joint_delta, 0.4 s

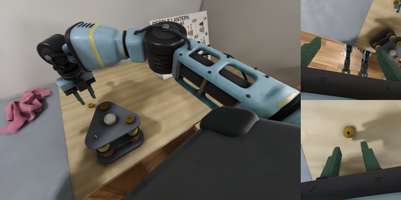R joints 130 6 -101 57 -78 85 40, 631 -41 65, -1 0 -100, 16 -99 0, 38. L joints 161 28 -91 72 -61 115 -129, 515 185 388, 0 0 -100, 0 -100 0, 110. Torso joints 308. Base. Head -38 48. Camera 207 -48 426, 53 -41 -75, -61 -79 0

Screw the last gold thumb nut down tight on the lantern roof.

R465470491434487480471500 B500500500
